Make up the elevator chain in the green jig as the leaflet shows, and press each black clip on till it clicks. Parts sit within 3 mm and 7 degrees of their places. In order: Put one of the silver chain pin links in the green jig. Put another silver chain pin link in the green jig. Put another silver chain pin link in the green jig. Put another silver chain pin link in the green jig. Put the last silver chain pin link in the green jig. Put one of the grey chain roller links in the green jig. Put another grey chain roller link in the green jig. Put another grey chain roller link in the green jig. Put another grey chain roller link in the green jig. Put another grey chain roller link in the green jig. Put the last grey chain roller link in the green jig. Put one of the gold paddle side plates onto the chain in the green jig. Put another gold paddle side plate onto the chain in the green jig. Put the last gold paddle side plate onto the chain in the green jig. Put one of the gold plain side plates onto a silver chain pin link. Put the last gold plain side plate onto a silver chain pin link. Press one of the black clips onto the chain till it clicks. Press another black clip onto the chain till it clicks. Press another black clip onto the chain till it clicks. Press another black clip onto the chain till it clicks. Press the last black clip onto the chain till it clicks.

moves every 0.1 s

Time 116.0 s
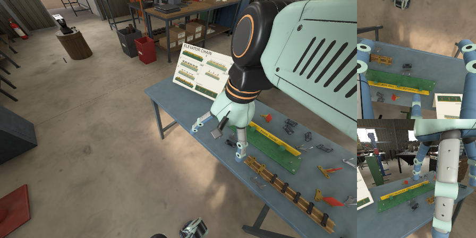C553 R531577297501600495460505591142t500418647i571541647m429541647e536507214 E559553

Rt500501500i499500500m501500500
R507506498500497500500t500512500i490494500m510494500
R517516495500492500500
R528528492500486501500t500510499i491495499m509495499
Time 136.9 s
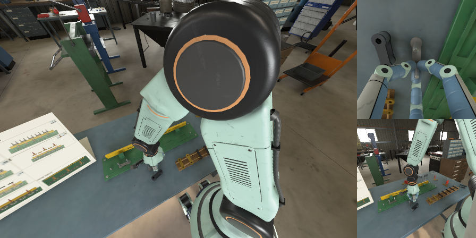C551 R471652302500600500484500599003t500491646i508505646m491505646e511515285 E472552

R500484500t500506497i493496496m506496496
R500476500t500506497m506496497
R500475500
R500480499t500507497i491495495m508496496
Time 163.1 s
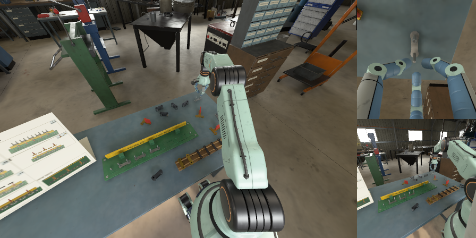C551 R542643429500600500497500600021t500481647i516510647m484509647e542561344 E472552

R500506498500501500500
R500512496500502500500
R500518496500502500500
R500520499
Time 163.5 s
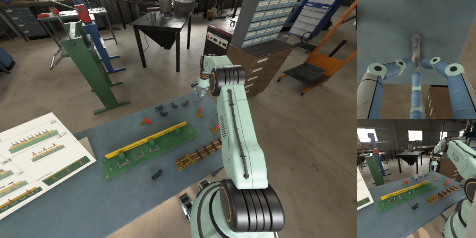C551 R542649428500600500500500600021t500481647i516510647m484509647e541561344 E472552

R500517500
R500510500
R500505499
R500502500
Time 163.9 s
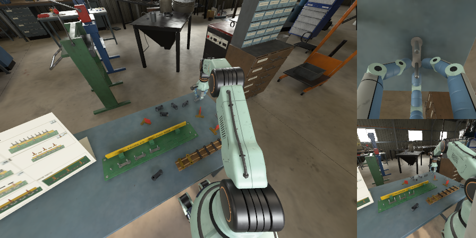C551 R542653427500600500500500600021t500481647i516510647m484509647e541563345 E472552

hold
Rt500506500i496497500m505497500
hold
Rt500506500i496497500m505497500
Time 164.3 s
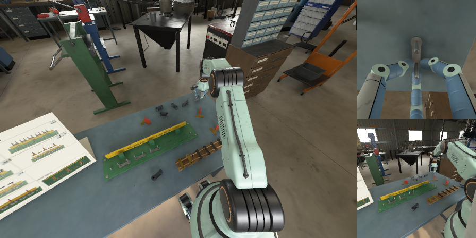C551 R542653428500600500500500600012t500486647i513507647m488507647e541563345 E472552

Rt500504500i495497500m504497500
Rt500503498i497498498m504498498
Rt500506497i492496496m508495496
R500499500t500501500i499499500m501500500
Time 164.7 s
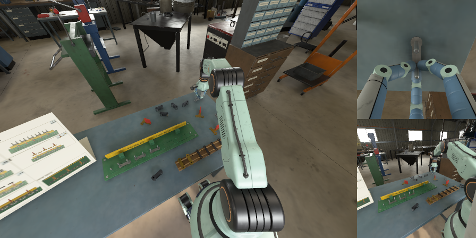C551 R542653428500600500500500600004t500490646i509505645m492505646e541563345 E472552

R500494500t500501500i498499500m502499499
R500488500t500505497i493496496m507496496
R500480500t500509495i488494493m512493493
R500475500t500508496i489494494m510494494
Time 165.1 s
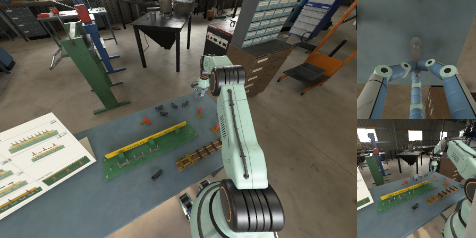C551 R542648428500600500500500600003t500491646i509505646m492504646e541561344 E472552

R500477500i489494493m510494494
R500484499
R500491500t500508496
Ri490494494
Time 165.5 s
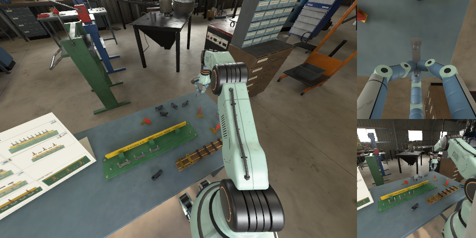C551 R542641428500600501500499600002t500491646i509504645m492504646e541558343 E472552

hold
hold
R493499487
R485498472500501501500
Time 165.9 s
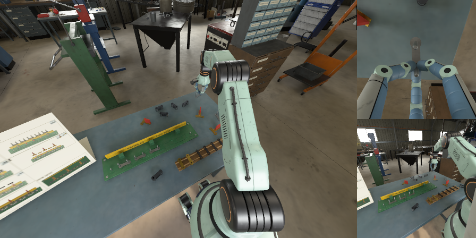C552 R539641423500600500500500600002t500491646i509504646m492504646e541555341 E472552

R477496458501501502500
R474496449502501502500
R472496446501502502500
R471497444501503503500
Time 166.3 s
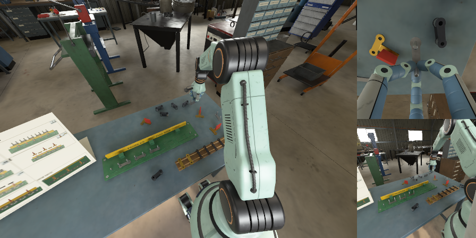C551 R528639402497600504502497600002t500491646i509504646m492504646e536535327 E472552

R470498444501502503500
R471498444501502503500
R472499445501502504500
R471500445501502504500
